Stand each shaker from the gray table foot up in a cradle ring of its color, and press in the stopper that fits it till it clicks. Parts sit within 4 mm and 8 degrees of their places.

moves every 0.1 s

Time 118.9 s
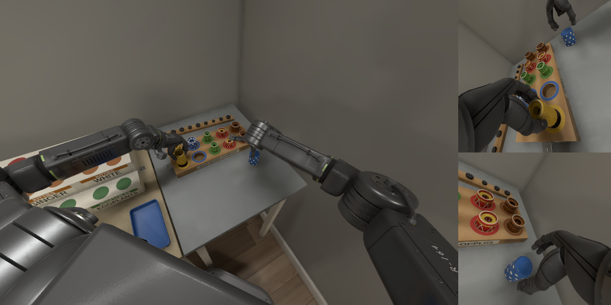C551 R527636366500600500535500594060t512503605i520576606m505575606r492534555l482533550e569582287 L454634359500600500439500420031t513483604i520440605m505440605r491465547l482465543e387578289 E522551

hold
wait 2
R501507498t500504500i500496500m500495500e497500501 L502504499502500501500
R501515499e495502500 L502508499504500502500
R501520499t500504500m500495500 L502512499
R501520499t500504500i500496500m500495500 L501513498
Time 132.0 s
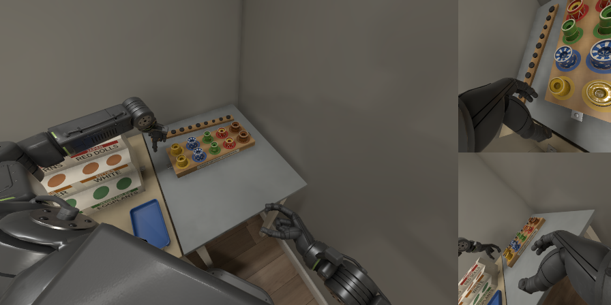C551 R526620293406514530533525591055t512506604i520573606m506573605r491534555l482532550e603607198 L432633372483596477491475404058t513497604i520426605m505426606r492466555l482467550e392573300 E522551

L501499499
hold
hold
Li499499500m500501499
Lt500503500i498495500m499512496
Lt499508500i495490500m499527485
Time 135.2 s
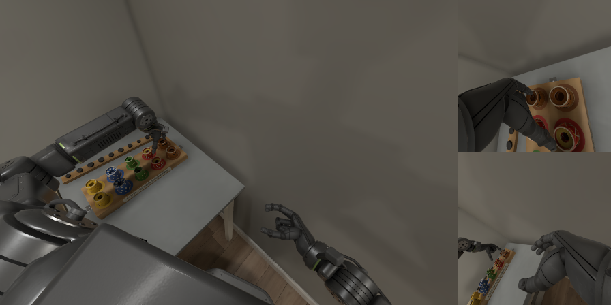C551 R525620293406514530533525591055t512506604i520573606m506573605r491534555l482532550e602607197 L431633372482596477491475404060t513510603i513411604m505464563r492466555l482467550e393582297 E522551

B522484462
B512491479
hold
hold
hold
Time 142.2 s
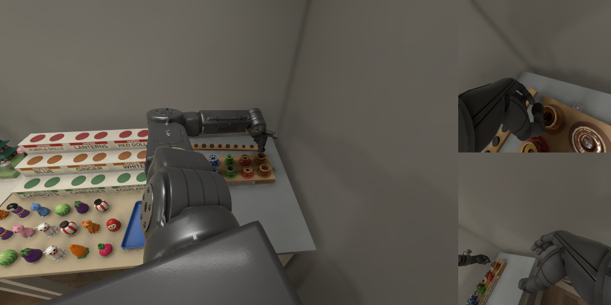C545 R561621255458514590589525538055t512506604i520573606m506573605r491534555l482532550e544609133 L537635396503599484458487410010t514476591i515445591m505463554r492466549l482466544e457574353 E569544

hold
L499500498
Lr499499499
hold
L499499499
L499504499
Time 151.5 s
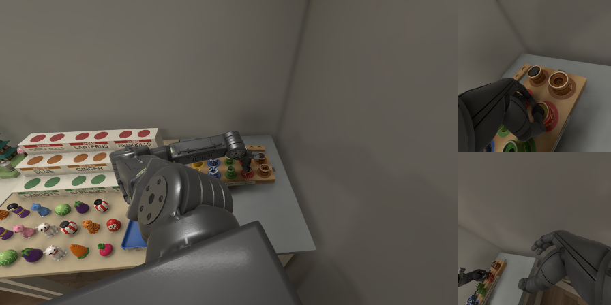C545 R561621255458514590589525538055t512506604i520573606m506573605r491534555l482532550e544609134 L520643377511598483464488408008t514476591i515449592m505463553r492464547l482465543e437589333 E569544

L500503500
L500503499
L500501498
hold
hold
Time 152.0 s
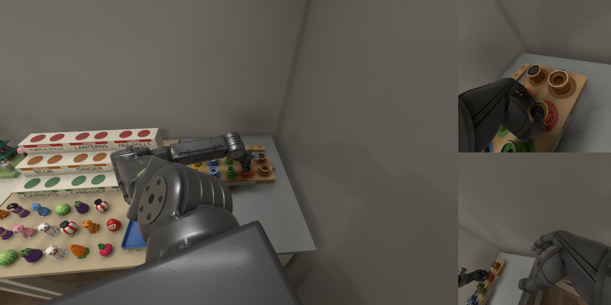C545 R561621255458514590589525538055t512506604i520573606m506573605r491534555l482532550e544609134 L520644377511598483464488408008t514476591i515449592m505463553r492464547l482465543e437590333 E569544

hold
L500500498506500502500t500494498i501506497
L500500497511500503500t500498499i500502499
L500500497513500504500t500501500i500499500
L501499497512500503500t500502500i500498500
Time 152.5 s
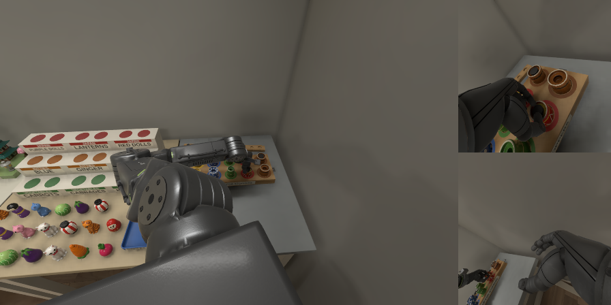C545 R561621255458514590589525538055t512506604i520573606m506573605r491534555l482532550e544609134 L520644377509599492464496407008t514476591i515449592m505463553r492464547l482465543e437591331 E569544

L500498498t500503500i500497500
L500497498t499506500i499493500m500501503r500501502l500501501
L499495497502500501500t500506501i499492500m500501506r500501505l500502504
L499494495501500502500t500504500m500501506r500501505l500501503e499495503
L496495489501500504500m500500505r500501503l501502503
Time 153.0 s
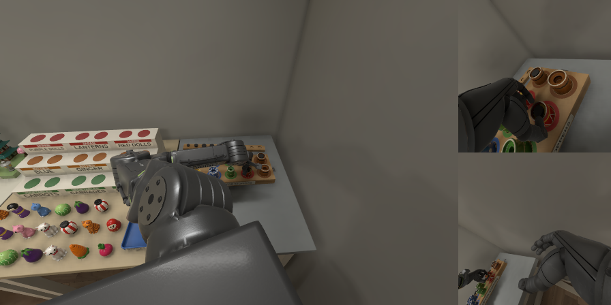C545 R561621255458514590589525538055t512506604i520573606m506573605r491534555l482532550e544609134 L520643376506600499464501407018t514483591i514440592m505464558r492466551l482466546e437592331 E569544

L494497484501500505500t500500499m500500504r500500502l501501504
L494501484501500505500r500500502
L495504487
L498510492r500500502
L499516496
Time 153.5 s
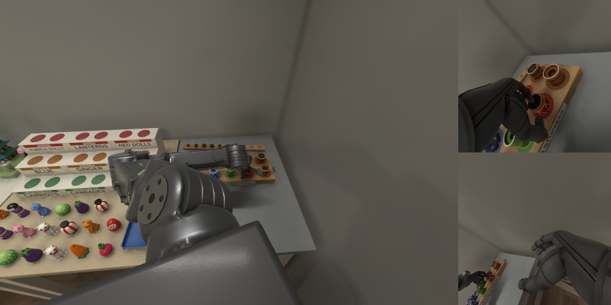C545 R561621255458514590589525538055t512506604i520573606m506573605r491534555l482532550e544609134 L518644371501600500464501407019t514483590i514439592m505464562r492466554l482468549e436591330 E569544

L500520499l500500501
L499524499
L499523498i499498503
L499518498i499498506
L499504499e500495504
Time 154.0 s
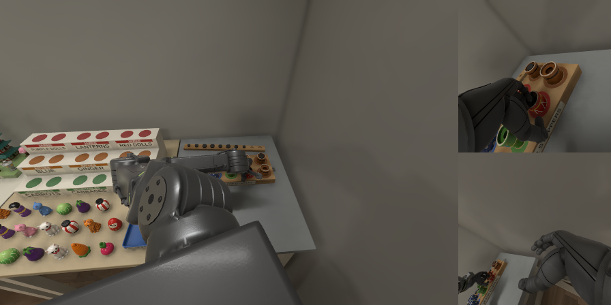C544 R561621255458514590589525538055t512506604i520573606m506573605r491534555l482532550e544609135 L519647372503600504464504407019t514483590i515439585m505464562r492466555l482468550e437594330 E569544

L499490501i499498509
L498478506i499498509
L496470515497499502500i499497507
L493473533499498501500i499499502
L491483550500496501500i500502497
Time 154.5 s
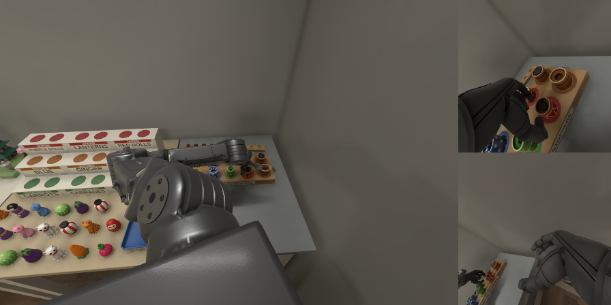C545 R561621255458514590589525538055t512506604i520573606m506573605r491534555l482532550e544609133 L517639375501600500465500406020t514483590i513437596m505464562r492466555l482468550e436589331 E569544

L489493563500494500500e512489519
L488498570500494500500r500500501e516488522
L487499572500493500500i500500499e519486524
L487500572501493500500e522486525
L488504569501494500500
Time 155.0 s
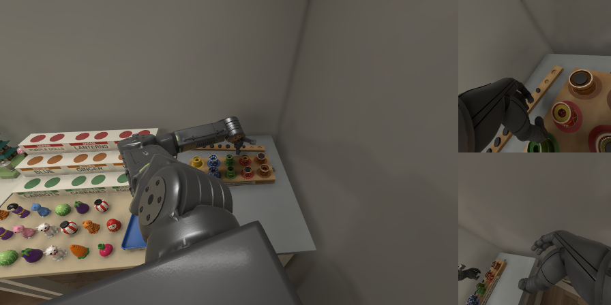C545 R561622255458514590589525538055t512506604i520573606m506573605r491534555l482532550e544609133 L512638403500600499473499404019t514483590i514439592m505464562r492466556l482468550e442584340 E569544

L489511564501495500500
L491521550501496500500
L493529535502497500500
L495531519
L497528509
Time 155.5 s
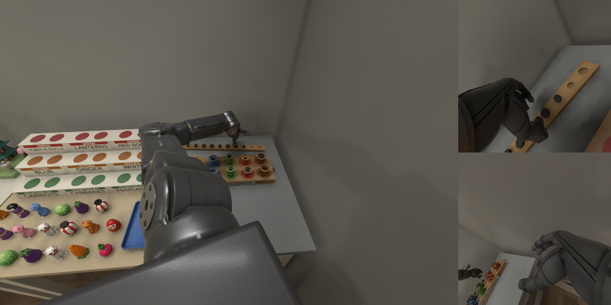C545 R561622255458514590589525538055t512506604i520573606m506573605r491534555l482532550e544609133 L509646422500600499478499402019t514483590i514439592m505464562r492466556l482468550e453582348 E569544

L499518503
hold
hold
hold
hold
L499505498t501495500i501505500
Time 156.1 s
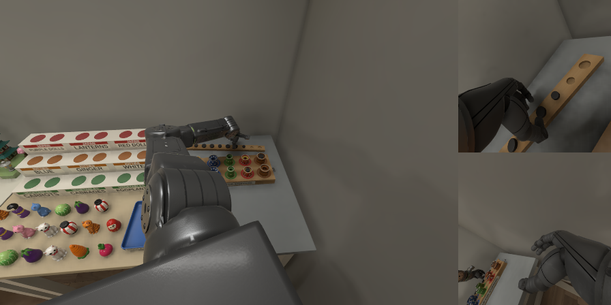C545 R561622255458514590589525538055t512506604i520573606m506573605r491534555l482532550e544609133 L509651424500600500478500402019t514483590i514439592m505464562r492466556l482468550e455584348 E569544

L499510497e502502500
L499510497t500496500i500505500
L499506498t500498500i501505500
Lt500499500i501505500
L500500499t500498500i501505500
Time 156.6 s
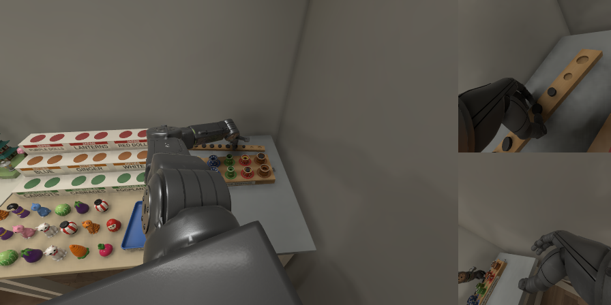C545 R561622255458514590589525538055t512506604i520573606m506573605r491534555l482532550e544609133 L509654423500600500478500402010t514478591i515446592m505464562r492466556l482468550e455584348 E569544

Lt500497500i500501500
Lt500496500
Lt500496500
Lt500500499i500504498r500500499
L499496499t500498498i501506497m500500498r500500498l500500498
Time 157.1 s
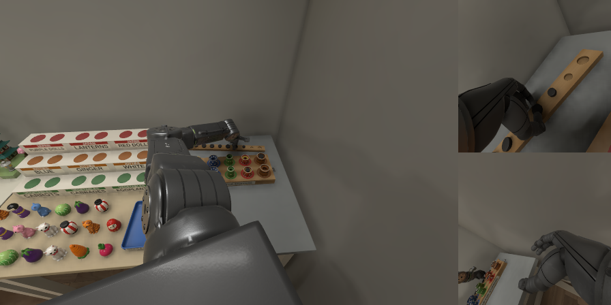C545 R561622255458514590589525538055t512506604i520573606m506573605r491534555l482532550e544609134 L509654423500600500478500402007t514475590i515447592m505464562r492466555l482468550e456584348 E569544

L500491499m500500497
L501478495499500500500t501496498r500500497
L503465490498501500500t501495498i501506498m500500497l501500498
L507454479497502499500m500500497r500500498
L510451467495503498500t500494497i501507497r500500498l501499498
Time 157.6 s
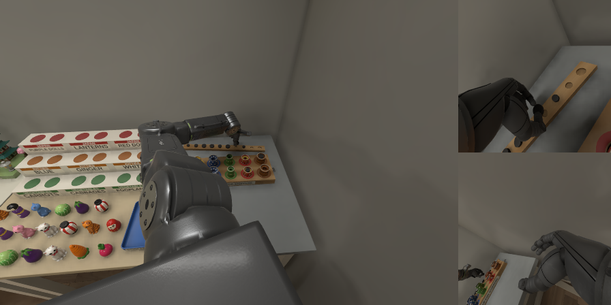C545 R561622255458514590589525538055t512506604i520573606m506573605r491534555l482532550e544609133 L510643419501600498477498403007t515476591i515448592m505464557r492466552l483467547e452580348 E569544

L514461453493505497500
L517475444491506497500t500493497i501508497m500500497r499500498l500500498
L518489444490506497500
L516496451491505497500r500500498l500500498e490505491
L512503464493504498500
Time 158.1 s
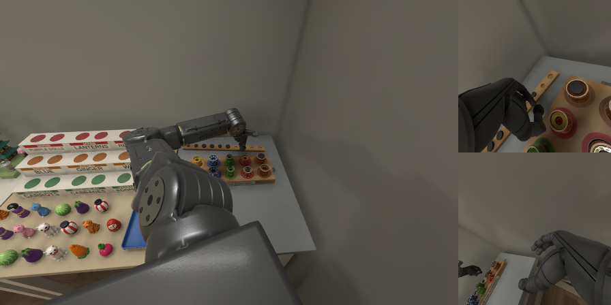C545 R561622255458514590589525538055t512506604i520573606m506573605r491534555l482532550e544609134 L517635399505599487470489405007t515476591i515449592m505464554r492466549l482467545e444582343 E569544

L508507475m500499499r500499498
L504507486
L502504493499501499500
hold
Lr500499499l500499499
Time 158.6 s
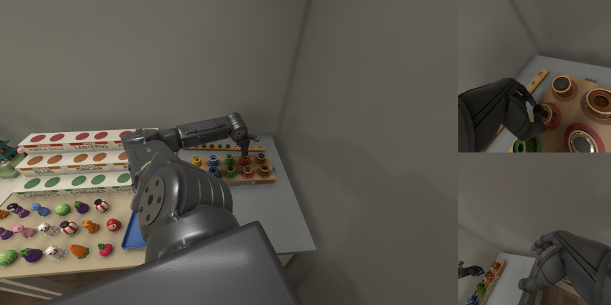C545 R561621255458514590589525538055t512506604i520573606m506573605r491534555l482532550e544609133 L519637394505599484468486406007t515476591i515449592m505463553r492465548l482467544e443583342 E569544

hold
hold
L498505499501499495500
L497510499502498491500
L497513499502498491500
L498512499
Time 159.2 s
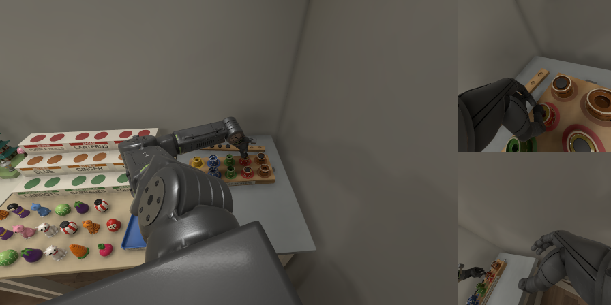C545 R561621255458514590589525538055t512506604i520573606m506573605r491534555l482532550e544609133 L518640394513598485469490406007t515476591i515449592m505463553r492464547l482466543e442586339 E569544

L499509499
L500506500
L499504501
L499503502
L499503501
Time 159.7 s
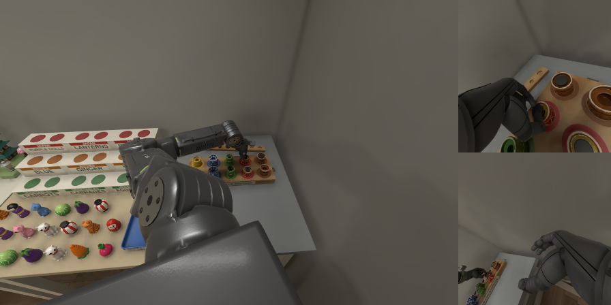C545 R561621255458514590589525538055t512506604i520573606m506573605r491534555l482532550e544609133 L518643395514598485469491405007t515476591i515449592m505463553r492464547l482466543e442587338 E569544

L500503499
hold
hold
hold
L500500498506500501500t499495498i501506497l500499500
L500500497511500502500t500498499i501502499
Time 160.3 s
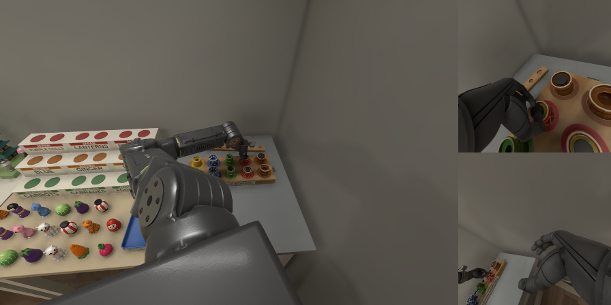C545 R561621255458514590589525538055t512506604i520573606m506573605r491534555l482532550e544609133 L518644395514598487469492405008t515476591i515449592m505463553r492464547l482466543e442588338 E569544

L500500496514500503500t500501500i500499500l500501500
L500499496512500502500t500503501i499496501l500501500
L500497497508500501500t500505501i499495501e497502496
L500497498504500501500t500505500i499494500m500500501r500501501l500500501
L501495500501500502500t499505500i499493500m500501505r500501504l501501502
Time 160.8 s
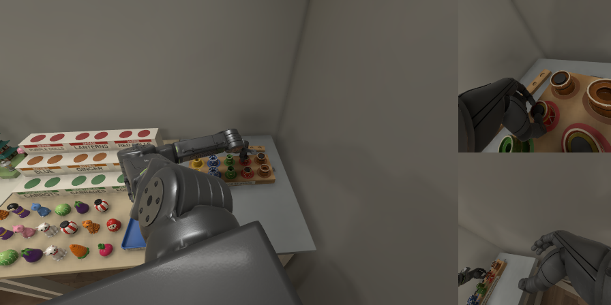C545 R561621255458514590589525538055t512506604i520573606m506573605r491534555l482532550e544609134 L518644394511599501469505405012t514478591i514446592m505463553r492465547l482466543e440590335 E569544

L502494502500500504500t500502499i500495499m500500505r500501503l501501504
L504495506499500506500t500501500m500500505r500501506
L505497509499500508500m500500505
L505500510499500508500l500500501
L503503508500500506500r500500502l500500501
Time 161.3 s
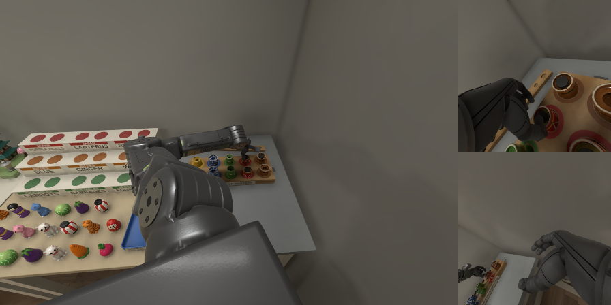C545 R561621255458514590589525538055t512506604i520573606m506573605r491534555l482532550e544609133 L520643397503600500469501405016t514481591i514441591m505463561r492466554l482467547e444587340 E569544

L502509504l500500501
L500515501l500500501
L500519499500500500500l500500501
L499523499t500500501l500500502
L499523500
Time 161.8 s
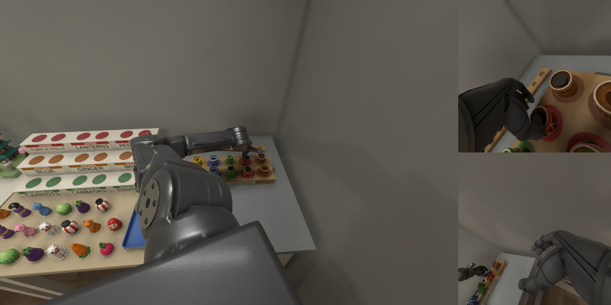C544 R561621255458513590589525538055t512506604i520573606m506573605r491534555l482532550e544609135 L521646399501600501468501405014t513478587i514441591m505463562r492466555l482467549e447587344 E569544

L499519502t501503505
L499506503t503504506
L498492504t504505507
L499478508t504506507e495491501
L499470514501499500500t503505506
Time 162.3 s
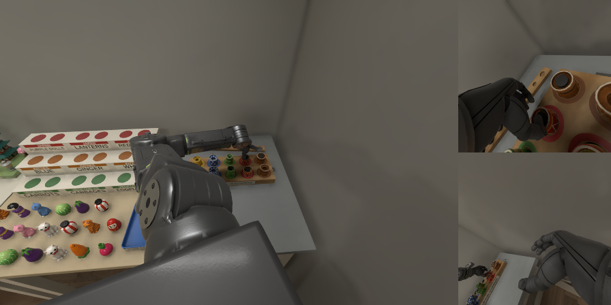C545 R561621255458514590589525538055t512506604i520573606m506573605r491534555l482532550e544609133 L520644398500600499469499405016t515481591i514441591m505463562r492466555l482467550e446586342 E569544

L499472528501498500500t500502501
L498484543501497500500t499499498
L498500554t498498497e526481523
L498513555501497500500t499498498
L498523544
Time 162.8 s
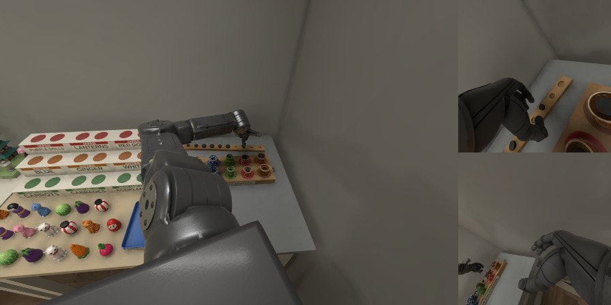C545 R561621255458514590589525538055t512506604i520573606m506573605r491534555l482532550e544609134 L520640415500600499471499404017t514481591i514441591m505463562r492466555l482467550e453579349 E569544

L498528530
L498528516
L499525507
L500517502
hold
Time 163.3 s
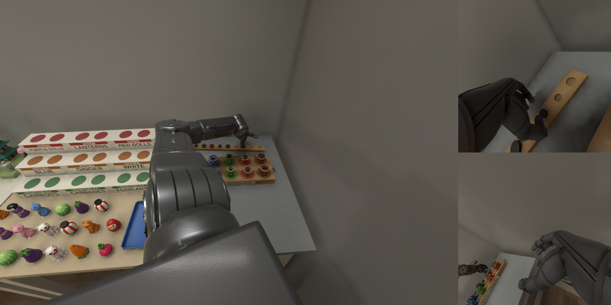C545 R561621255458514590589525538055t512506604i520573606m506573605r491534555l482532550e544609133 L519650424500600500473500404016t514481590i514441591m505463562r492466555l482467550e461582352 E569544

hold
hold
hold
L498504497t500498500i500503500
L498509495t500495500i500505500
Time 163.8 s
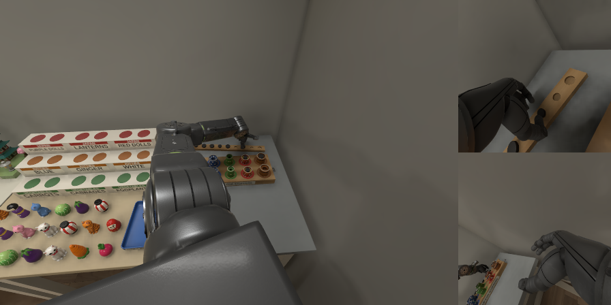C545 R561621255458514590589525538055t512506604i520573606m506573605r491534555l482532550e544609133 L519652423500600500473500404015t514480590i514442591m505463562r492466555l482467550e461583351 E569544

L498510495
Li500505500
L499502498t500498500i500505500
Li500505500
Lt500498500i500505500
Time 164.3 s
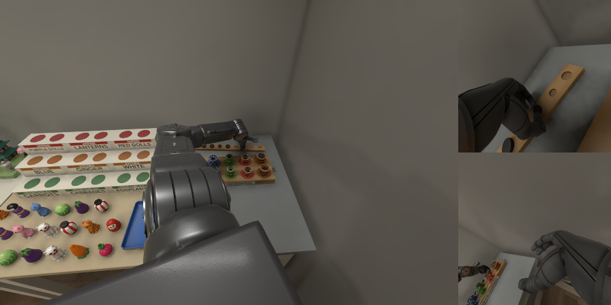C545 R561621255458514590589525538055t512506604i520573606m506573605r491534555l482532550e544609133 L519654423500600500473500404007t514475591i515449592m505463562r492466555l482467550e461585351 E569544

L500499499t500497500i500505500
Lt500497500i500499500
Lt500501500i500501500
L500496499t501498499i501504498l500500499
L499491499t501498498i501506497m500500498r500500498l500500498
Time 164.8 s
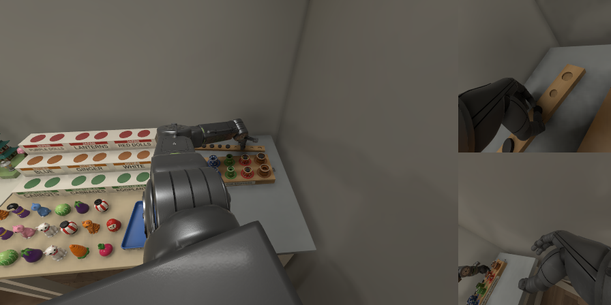C545 R561621255458514590589525538055t512506604i520573606m506573605r491534555l482532550e544609133 L519654423500600500473500404005t514474591i515451592m505463562r492466555l482467550e462585351 E569544

L497480497499499500500t501497498m500500497l501500498
L494469492499499499500t500494498i501505498r500500497l501500498
L491458485497499499500i501506498m500500497l501499498
L487454475496499498500t500493497i501506497m500500497r500500498l500500498
L480459464494498498500t500492496i501508496r500500498l500500498
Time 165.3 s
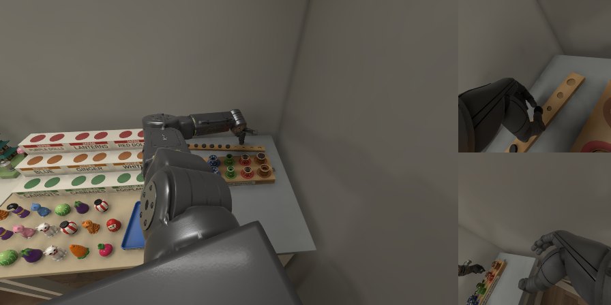C545 R561621255458514590589525538055t512506604i520573606m506573605r491534555l482532550e544609133 L516640417502600497474497403005t514475591i515451592m505463557r492466552l482467547e454576351 E569544

L472468455493497497500
L467478451492496497500t501491496m500500497r500500498l500499498
L466485451493496497500
L470490456493496498500r500500498l500499498
L476494463494497498500
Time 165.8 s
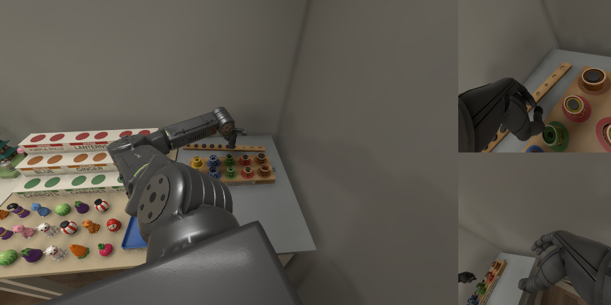C545 R561621255458514590589525538055t512506604i520573606m506573605r491534555l482532550e544609134 L504632399506599488479489403005t515474591i515451592m506463554r492466549l482466544e438584336 E569544

L483500473m500499499r499499498
L489506482497499499500
L494507490
hold
hold
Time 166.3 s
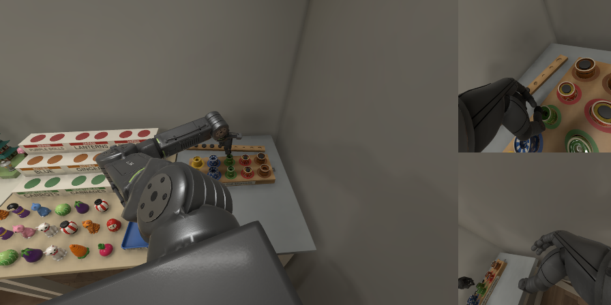C545 R561621255458514590589525538055t512506604i520573606m506573605r491534555l482532550e544609133 L501634393508599485480486403005t515474591i515451592m506462553r491465548l482466543e433586330 E569544

hold
hold
L500505501498499494500
L499510501496498489500e502520487
L499513501496498489500e503522486
L499512499
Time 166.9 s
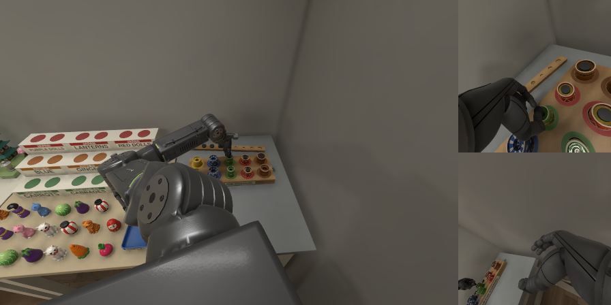C545 R561622255458514590589525538055t512506604i520573606m506573605r491534555l482532550e544609133 L501637393517597481480484403005t515474591i515451592m506462553r491465548l482466543e433591327 E569544

L500509499
L499507500
L499504502
L499503502
L500503501
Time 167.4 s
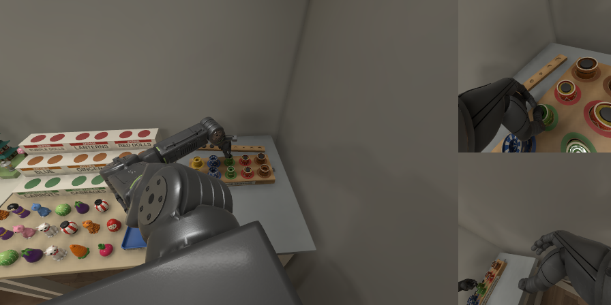C545 R561622255458514590589525538055t512506604i520573606m506573605r491534555l482532550e544609134 L501640394518596481480484403005t515474591i515451592m506462553r491465548l482466543e434593326 E569544

L500503499
L500503498
L500501498
hold
hold
L500499498507500502500t500496498i501504498
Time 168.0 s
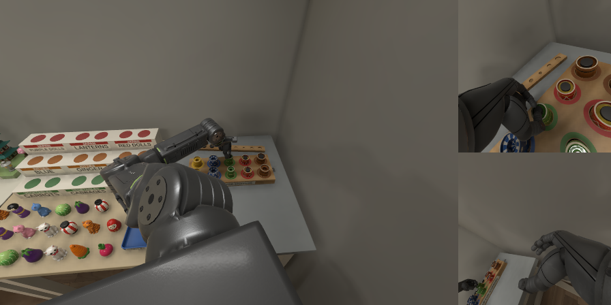C545 R561622255458514590589525538055t512506604i520573606m506573605r491534555l482532550e544609134 L501641394518596481480484403005t515474591i515451592m506462553r491465548l482466543e434593326 E569544

L500499497514500503500t500501500i500501500
L501499495518500504500i500499500
L501498496516500503500t500504500i499493500m500500502r500500501l500500501
L501498497510500502500t499508501i498488500m500501505r500500503l501502502
L501497499505500502500t499509500i499488500m500501506r500501503l500501504
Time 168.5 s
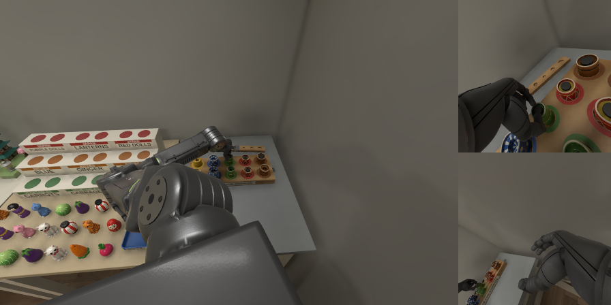C545 R561622255458514590589525538055t512506604i520573606m506573605r491534555l482532550e544609134 L501641393514599499481502402010t514477591i515447592m506463555r491466549l482466544e433596321 E569544

L501496500502500503500t499505500i499492500m500501506r500501505
L501495502500500505500m500500504r500500504l500500502
L503495507500500507500m500500503l500500501
L504497511499500509500r500500502l500500501
L504500511499500509500r500500502l500500501
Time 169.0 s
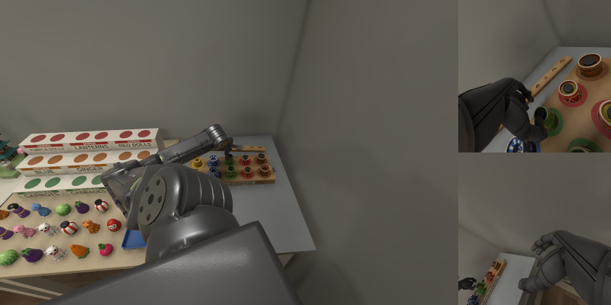C545 R561622255458514590589525538055t512506604i520573606m506573605r491534555l482532550e544609134 L501640395507600501480502402019t513482591i514439592m505464562r491466554l482467548e434595325 E569544

L503504508499500507500l501500501
L501510504l501500501
L501515501500500502500l501500501e503501504
L500519500l500500501e503503501
L499523499l500500501e503504500
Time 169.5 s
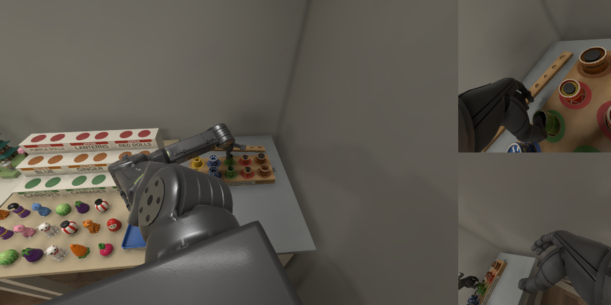C544 R561622255458514590589525538055t512506604i520573606m506573605r491534555l482532550e544609134 L502642398500600500480500402018t513481588i514439592m505464562r491466556l482467549e437594330 E569544

L499522501t501501502
L498519502
L498506504t503504504
L497493506t504505505
L494485514501498500500t503506505
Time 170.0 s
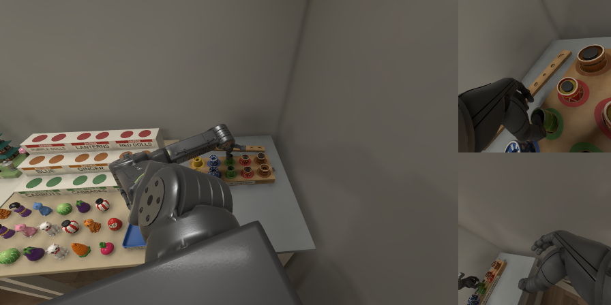C544 R561622256458514590589525538055t512506604i520573606m506573605r491534555l482532550e544609135 L502643398500600499480499402017t513481588i514439592m505464562r491466556l482467550e437593331 E569544

L489480522502497500500t502505505
L482482535502496500500t500502502
L475490545501495500500t499499499e508489516
L472502551500494500500t499497498e512490519
L473513551500494500500e515492519
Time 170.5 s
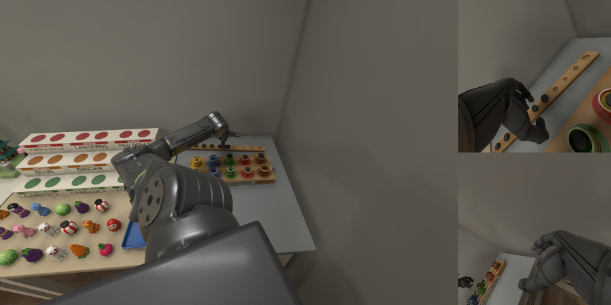C544 R561621255458514590589525538055t512506604i520573606m506573605r491534555l482532550e544609134 L495638412500600499486499401020t514484591i514439592m505464562r491466556l482467550e439590335 E569544

L479524540501495500500e516498515
L485530526
L492530514
L495526506
L498517502
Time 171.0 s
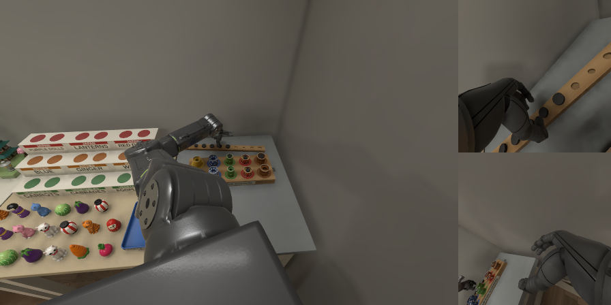C545 R561621255458514590589525538055t512506604i520573606m506573605r491534555l482532550e544609133 L489649423500600500490500400019t514482591i514439592m505464562r491466556l482467550e445590339 E569544

hold
hold
hold
hold
L500505499t500496500i501505500
L500509499
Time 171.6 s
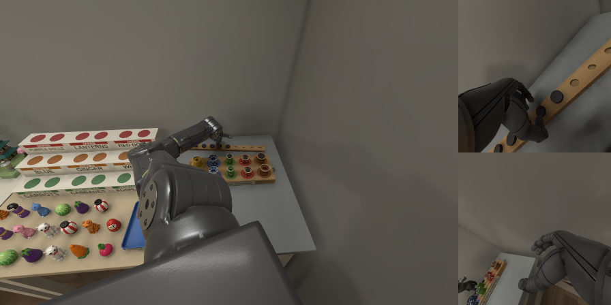C545 R561621255458514590589525538055t512506604i520573606m506573605r491534555l482532550e544609133 L489651424500600500490500400018t514482591i514439592m505464562r491466556l482467550e446591339 E569544

L500510499i501505500
Lt500497500i500506500
L500502499i500505500
Lt500498500i500505500
Lt500497500
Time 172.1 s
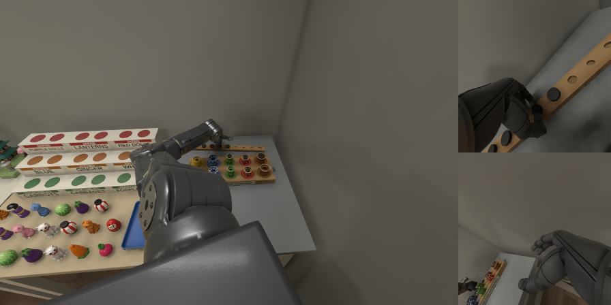C545 R561621255458514590589525538055t512506604i520573606m506573605r491534555l482532550e544609133 L489654424500600500490500400009t514477591i515447592m506464562r491466556l482467550e447593338 E569544

Lt500497500i500500499
Lt500496500i500500499
Lt500499499i501504498
L500496499t500498498i501506498m500500498r500500498l500500499
L499491498m500500497l500500498
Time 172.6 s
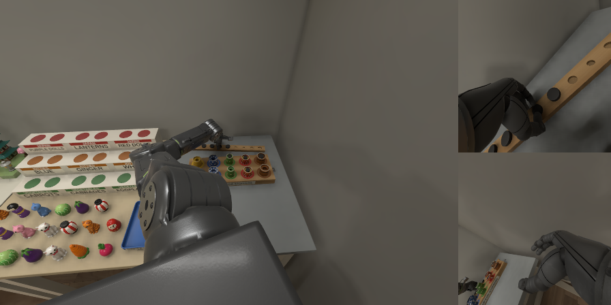C545 R561621255458514590589525538055t512506604i520573606m506573605r491534555l482532550e544609133 L489654424500600500490500400007t514476591i515448592m506464562r491466555l482467550e447592339 E569544

L498479495499499499500t501496498i501506498r500500497
L496466490499498499500t501497498i501505498m500500497l501500498
L491455479497497498500t501497499i501504499m500500497r500500498l501499498
L486451468496495497500t500496498r500500498
L478461452495494497500i501505498m500500498r500500498l500500498e464497466
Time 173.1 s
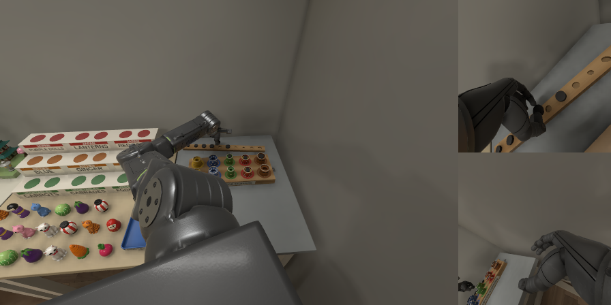C545 R561621255458514590589525538055t512506604i520573606m506573605r491534555l482532550e544609133 L486641418502600498493498400007t515476591i515449592m506463557r492466552l482466547e440590335 E569544

L473474440495493497500t500495497i500506497m500500498r500500498l500500498e462502455
L469487432495493497500i501507497m500500498r500500498e462505445
L468493429495493496500t501494497i501507496m500500498r500500498l500499498e465505440
L469496430495494496500i502508496m500499498r500499498
L471497433494494497500i501508496
